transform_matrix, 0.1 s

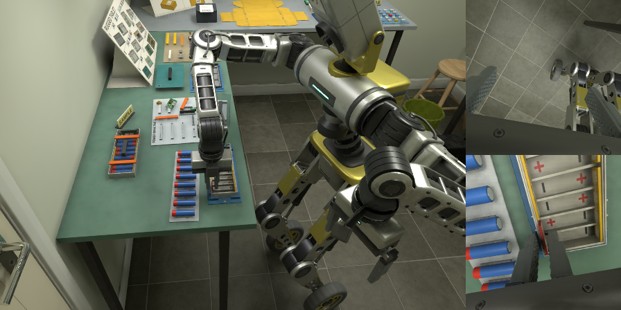R 423 -23 861, 0 0 -100, -95 30 0, 14. L 300 400 1059, 0 0 -100, 6 -100 0, 110. Base. Camera 658 625 1623, -31 -66 -68, -92 40 2
right matrix: -0.297 -0.955 -0.001 0.423 -0.955 0.297 0.001 -0.023 -0.001 0.002 -1.000 0.861; gripper: 0.014
left matrix: 0.998 0.063 -0.003 0.300 0.063 -0.998 0.003 0.400 -0.002 -0.004 -1.000 1.059; gripper: 0.110
base: 0.000 0.000 0.000

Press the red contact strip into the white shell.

right matrix: -0.297 -0.955 -0.001 0.427 -0.955 0.297 0.002 -0.024 -0.002 0.001 -1.000 0.867
